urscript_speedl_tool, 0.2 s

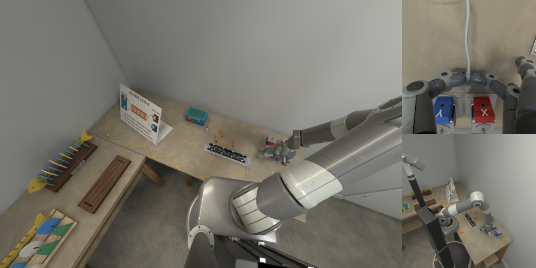R 490 852 332, -2 100 0, -90 -2 43, 5, tips 0 -17 157, 30 94 177, 0 12 160, -30 94 176. Base. Camera 1693, 0 85 53, 100 0 0

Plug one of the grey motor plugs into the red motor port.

speedl(in_tool([-0.069, 0.143, 0.036, 0.05, -0.03, -0.19]), a=5)
rq_move(255)
set_thumb([0.000, 0.000, 0.000])
set_index([0.000, 0.000, 0.000])
set_middle([0.000, 0.000, 0.000])
set_ring([0.000, 0.000, 0.000])
set_base([0.000, 0.000, 0.00])
